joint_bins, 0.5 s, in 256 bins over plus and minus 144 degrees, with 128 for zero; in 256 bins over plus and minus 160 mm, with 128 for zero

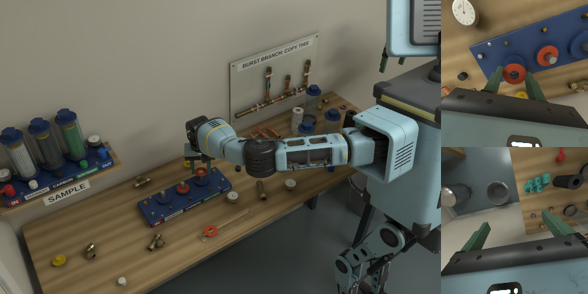R joints 109 65 -87 113 -82 99 -131, 402 -331 273, 0 1 -100, 0 100 1, 110. L joints 89 66 -93 63 91 -77 -32, 471 589 92, -1 2 -100, 50 86 1, 47. Torso joints 508. Base. Camera -506 1095 1190, 64 -39 -67, -54 -84 -2

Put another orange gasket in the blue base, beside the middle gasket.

128 128 128 128 128 128 128 255 124 127 128 126 129 132 127 100 128 128 128 128
